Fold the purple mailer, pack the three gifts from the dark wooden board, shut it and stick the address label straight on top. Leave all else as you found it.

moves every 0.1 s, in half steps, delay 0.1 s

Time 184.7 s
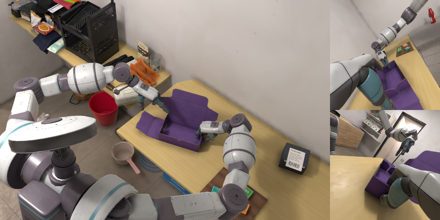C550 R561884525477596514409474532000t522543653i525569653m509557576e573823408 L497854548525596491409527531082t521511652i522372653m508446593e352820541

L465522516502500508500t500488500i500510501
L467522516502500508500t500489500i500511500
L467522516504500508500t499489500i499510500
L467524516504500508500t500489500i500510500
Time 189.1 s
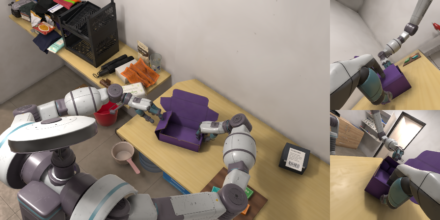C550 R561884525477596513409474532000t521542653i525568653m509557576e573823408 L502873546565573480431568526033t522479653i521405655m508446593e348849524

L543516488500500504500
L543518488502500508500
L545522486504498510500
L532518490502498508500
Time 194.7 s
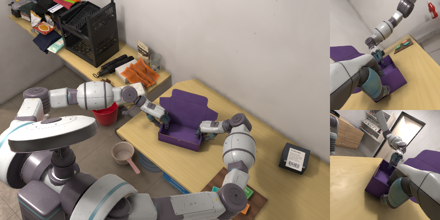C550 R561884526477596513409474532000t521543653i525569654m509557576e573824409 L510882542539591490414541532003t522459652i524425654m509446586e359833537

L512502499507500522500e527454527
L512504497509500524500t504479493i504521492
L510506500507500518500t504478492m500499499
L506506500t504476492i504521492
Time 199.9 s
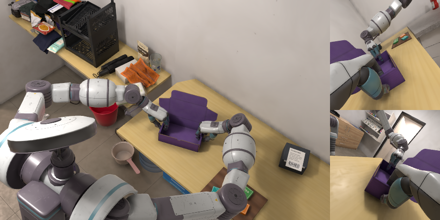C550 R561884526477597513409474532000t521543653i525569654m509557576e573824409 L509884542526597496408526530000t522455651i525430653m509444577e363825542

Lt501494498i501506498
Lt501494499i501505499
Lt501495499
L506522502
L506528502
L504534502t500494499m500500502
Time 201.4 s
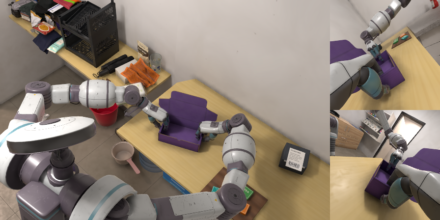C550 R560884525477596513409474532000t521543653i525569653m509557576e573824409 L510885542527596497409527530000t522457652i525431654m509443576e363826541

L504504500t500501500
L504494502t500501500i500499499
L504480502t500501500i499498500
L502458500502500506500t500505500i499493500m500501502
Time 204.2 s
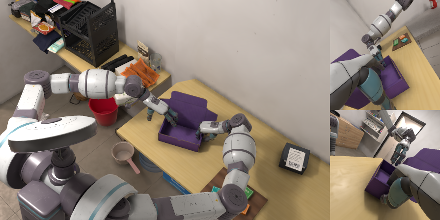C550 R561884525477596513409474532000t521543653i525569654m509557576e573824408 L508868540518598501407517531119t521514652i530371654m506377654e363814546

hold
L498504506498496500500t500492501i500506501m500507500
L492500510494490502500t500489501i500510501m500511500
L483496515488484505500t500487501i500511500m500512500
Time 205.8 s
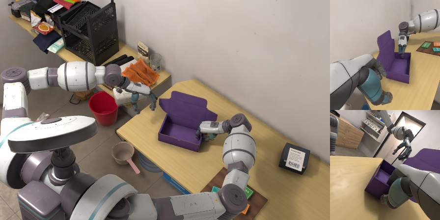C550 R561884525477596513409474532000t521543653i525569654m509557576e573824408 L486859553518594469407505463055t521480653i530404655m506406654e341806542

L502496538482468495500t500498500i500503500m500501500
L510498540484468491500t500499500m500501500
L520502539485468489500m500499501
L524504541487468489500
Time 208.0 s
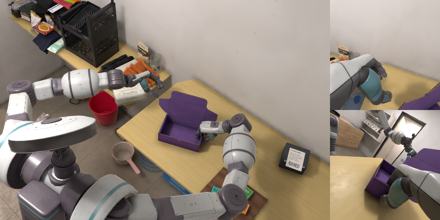C550 R561884525477596513409474532000t521543653i525569654m509557576e573824408 L501856582571566477469500405050t521477653i530407655m506407655e344822538

hold
hold
L529516483e522510503
L552526463
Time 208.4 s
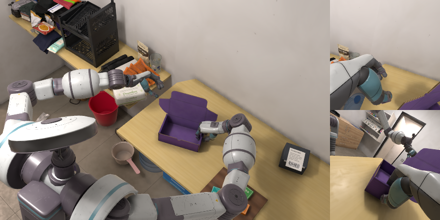C550 R561884525477596513409474532000t521543653i525569654m509557576e573824408 L502856582571567478469500405050t521477653i530407655m506407655e344822538

L540524452
L508510456
R498534498496500502500 L488502459
R498534498 L488506457
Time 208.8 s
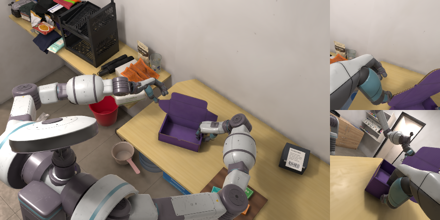C550 R561884525477596513409474532000t521543653i525569654m509557576e573824408 L507859572571567478470500405049t521477653i530407655m506407655e348827538

L496506458
L504506458e494506494
L512504461t500503501
L517504469
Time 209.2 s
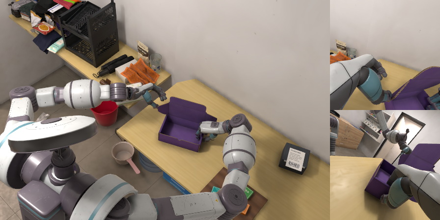C550 R561884525477596513409474532000t521543653i525569654m509557576e573824408 L506859563571567478470501405047t521474653i530407655m506407655e345829536

L513506483t500505501
hold
Lt501506501
hold
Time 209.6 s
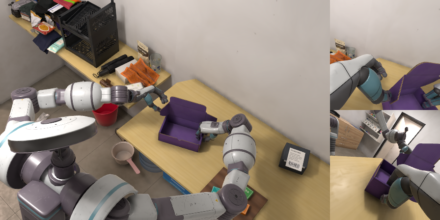C550 R561884525477596513409474532000t521543653i525569654m509557576e573824408 L507859559571567478469500405047t521475653i530407655m506407655e347831535

hold
Lt501505500
hold
Lt502504500
Lt502502500i500501500m500501500
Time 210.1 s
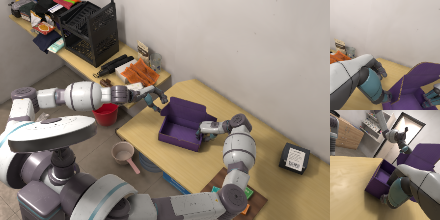C550 R561884525477596513409474532000t521543653i525569654m509557576e573824408 L507859559571567477469500405050t521478654i530407655m506407655e347831535

L512502497t501496500i500504500m500505500
L525502489t500495500i500505500m500506500
L537502482t500495500i500505500m500506500
R498534498 L543502482t501496500i500505500m500506500
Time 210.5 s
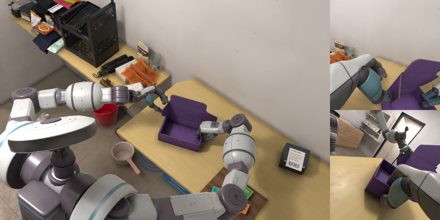C550 R561884525477596513409474532000t521543653i525569654m509557576e573824408 L509859558571567477469500405044t521475653i530410655m506411655e348831535

L545504486t501496500i500505500m500506500
L546504490t501496500i500505500m500506500e542512504
L542504498t501496500i500505500m500506500e538506506
L536504504t501496500i500505500m500506500
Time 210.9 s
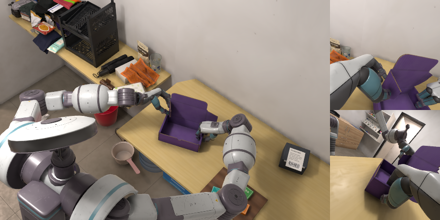C550 R561884525477596513409474532000t521543653i525569654m509557576e573824408 L517859554571567477469500405033t520470653i530416655m506418655e356835536

L528504507t501501500i500505500m500506500
L524504505i500505500m500506500
L520504503i500505500m500506500
L518504503i500505500m500506499
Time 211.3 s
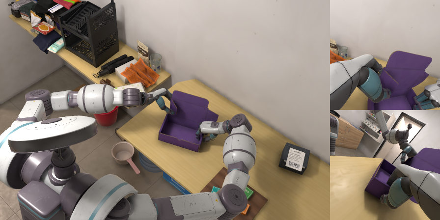C550 R561884525477596513409474532000t521543653i525569654m509557576e573824408 L523859555571567477469500405026t520470653i530422655m506425655e362835537

L514504503i500505500m500501499
L512504503i500506500
L508506504i500506500
L508506506t501496500i500502499m500501500
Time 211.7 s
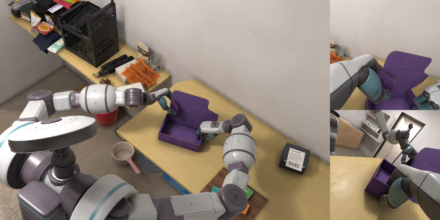C550 R561884525477596513409473532000t521543653i525569654m509557576e573824408 L525859555571567477469500405023t520471653i530428655m506428654e364836537

Lt502484497i500507497m500505499
Lt503473493i500513494m500508497
Lt503470491i500516493m501509496
Lt502481494i499515494
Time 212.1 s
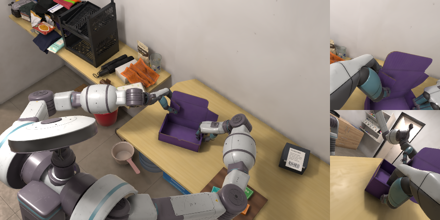C550 R561884525477596513409474532000t521543653i525569654m509557576e573824408 L526859555571567477469500405007t521460652i530433653m506432653e365836537

Lt501488497i499513496m500505499
Lt501489497i499512496
hold
Lt501485496i499514495m501507498
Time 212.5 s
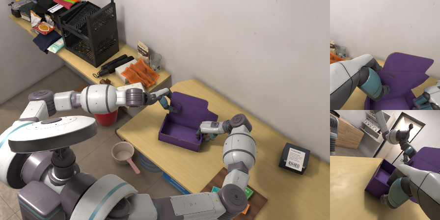C550 R561884525477596513409474532000t521543653i525569654m509557576e573824408 L526859555571567477469500405004t521459652i530435654m506434653e365836537

hold
hold
hold
L502504502t501489497i500508497m500504498
L500504502t500497499i500502499m500501499
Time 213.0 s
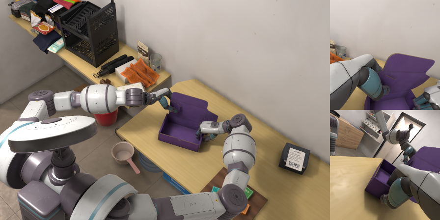C550 R561884525477596513409474532000t521543653i525569654m509557576e573824408 L526859555571567477469500405003t521460652i528437654m507435654e365836537

L498504504t500501500i500499500m500499500
L494504504
L486502505t500501500i500499500m500499500
L478502505m500499500
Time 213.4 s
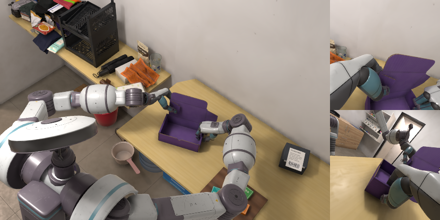C550 R561884525477596513409474532000t521543653i525569654m509557576e573824408 L525859555571567477469500405007t520462652i528435654m506434654e364836537

L466504508t501503499i500497499m500497499
L453504512t501507500i500490499m500489499e448482498
L437504517t501511500i501481499m500482499e432474497
L427504520t501513501i501478499m500480500e422470494
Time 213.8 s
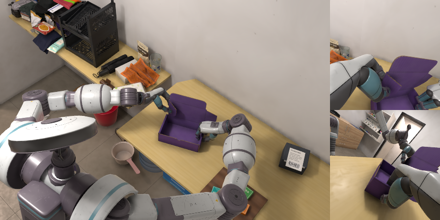C550 R561884525477596513409474532000t521543653i525569654m509557576e573824408 L517859556571567478470500405016t521465652i529430654m506429654e357834536

L419506524t500512501i501484501
L421504526t500510501i501490501m500490501
L451504518t500510500i500492501m500492500
L484504509i500494500m500493500
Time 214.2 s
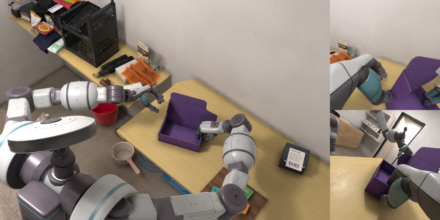C550 R560884525477596513409474532000t521543653i525569654m509557576e573824408 L500859560571567478470501405051t521480653i530408654m506409654e340828534

Lt500504500
Lt500501500i500498500
Lt500498500
Lt500497500
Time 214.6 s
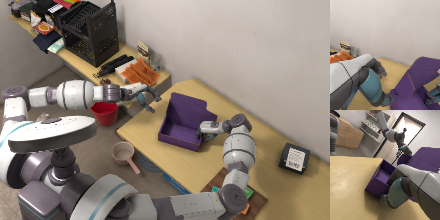C550 R561884525477596513409474532000t521543653i525569654m509557576e573824408 L498859561571567477469500405064t521486653i530402654m506402654e338827533

L502504504t500497500
hold
Lt500498500
Lt500499500
hold
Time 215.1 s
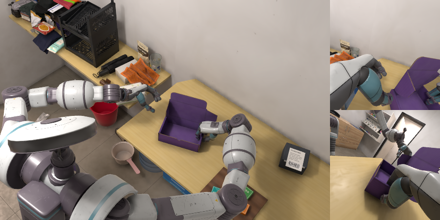C550 R560884525477596513409474532000t521543653i525569654m509557576e573824408 L498859561571567477469500405060t522483653i530402654m506402654e338827533

hold
R500526498t501505499i501497499m500499501 L494504496504514508500
R500518498t500501500i500499500m500500501 L485506489509526514500
R498512498t500499500i500501500 L479504487511532517500
R498504498t500499500 L477504485513532517500
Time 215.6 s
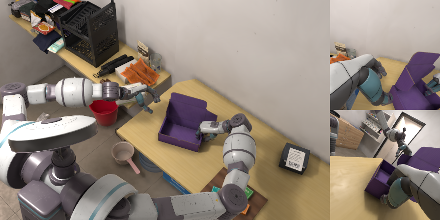C550 R561884525477596513409474532001t521542653i525570654m509558577e573824408 L495860559563572472458502409060t522483653i530402654m506402654e336823535

R500494498t500499500i500501500 L477502485513532517500
R500482498t501499500i500502500 L477504481513532517500
R500458496500498496500t501495500i499506500m500499502e514472491 L479504479513532517500
R502444490500498490500t500491500i498512500m500499504 L479508479513532517500e503462514
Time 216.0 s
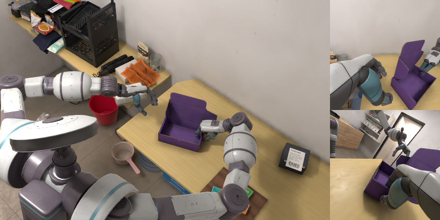C550 R561881525477597512409474532004t521541653i525571654m509557577e574823408 L490860555547582467438504421060t522483653i530402654m506402654e334813538

R501436488499498488500t500489500i498514501m500499507 L481508479513532517500
R502442490499496488500t500488500i498514501m500498510 L487508479515530517500
R502464494t500489500i498512500m500499505 L493508478519530515500
Ri499508500m499499507 L495510478519530513500
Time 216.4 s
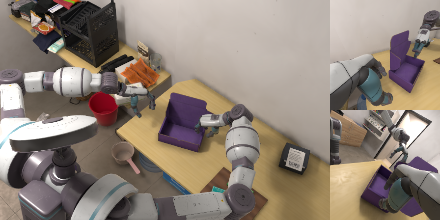C550 R561867523485598512406482530023t521528653i522587655m509555586e578815404 L486861550529590469422503437060t522483653i530402654m506402654e335807540

Rm499500505 L497508478521530513500
Rm500499505 L499506478521530513500
Rm500500502 L503504476523528511500
Rm500500501 L503506476523528511500
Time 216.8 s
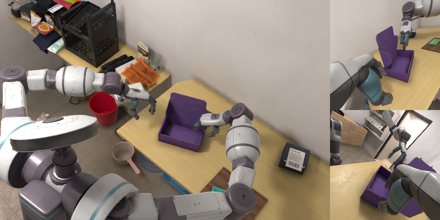C550 R561867523485598511406482530031t521523653i522593655m509554592e578814404 L485862546515596478410504456060t522483653i530402654m506402654e338805542

Rm500500501 L505506476522528509500
L505506476522528509500
L505508474524528509500e524488509
L507506476524528509500
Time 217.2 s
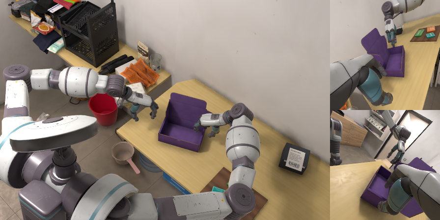C550 R561867523485598511406482530031t521522653i522593655m509554593e578814404 L486863542506600493403504476060t522483653i530402654m506402654e343804544

L507504476524528509500
L505508476520526509500
L501504486512516505500
hold
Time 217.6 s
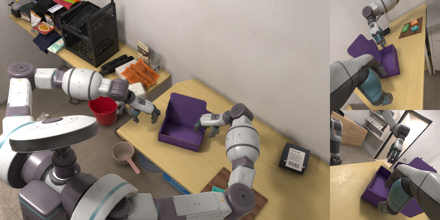C550 R561867523485598511406482530031t521522653i522593655m509554593e578814404 L487864537500600509400500496060t522483653i530402654m506402654e348802546

L498502500
L500502498500500500500
hold
hold
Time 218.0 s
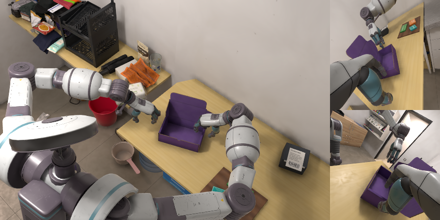C550 R561867523485598511406482530031t521522653i522593655m509554593e578814404 L487863537500599510400500497060t522483653i530402654m506402654e348801546

L500502500
hold
L498502500
L496500498
hold
